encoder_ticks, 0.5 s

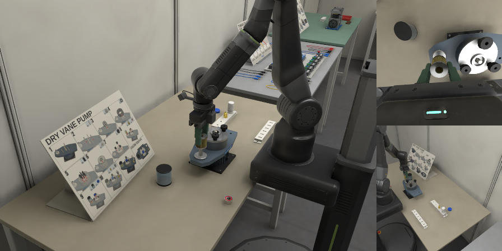R joints -40 25 116 0 38 40, 348 160 158, 0 0 -100, 0 -100 0, 40. Torso joints 525. Base. Camera -133 1116 799, 43 -76 -48, -87 -50 1
1589,2337,3372,2048,2483,2507,40,525,0,0,2048

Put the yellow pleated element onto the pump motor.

1589,2352,3376,2048,2464,2508,30,525,0,0,2048
